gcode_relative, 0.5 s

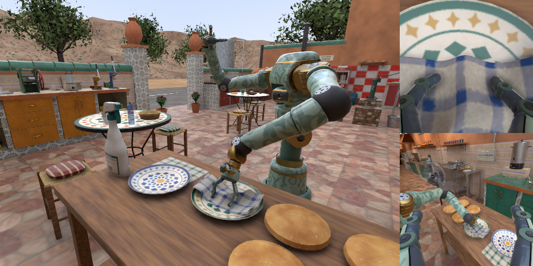R 367 -92 1307, -8 99 -7, 100 8 2, 83, tips 0 -50 96, 0 49 97. L 405 375 815, 42 40 -82, 69 -73 0, 47, tips 0 29 96, 0 -30 96. Camera 509 889 1167, -8 -96 -28, -100 8 0

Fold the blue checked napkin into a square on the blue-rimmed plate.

T1 G91 G1 X0.1 Y-0.4 Z-0.1
T2 G91 G1 X0.3 Y-0.6 Z0.0 A-0.2 B0.0 C0.0 S27.3
T2 M100 (thumb) 0.0 -5.6 0.1
T2 M100 (index) 0.0 -3.7 0.5
